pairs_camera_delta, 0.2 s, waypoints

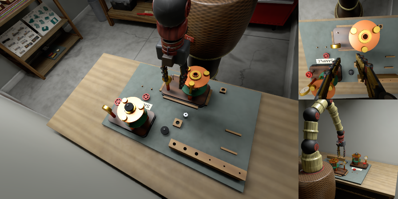R 98 -78 565, 17 48 86, 88 31 -35, 54. Base. Camera 668, -19 -49 -85

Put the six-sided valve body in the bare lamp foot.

position x=+24 y=+49 z=-13 rotation rx=-0.2 ry=+0.3 rz=-0.1 | base forward=+0 left=+0 turn_left=+0.0
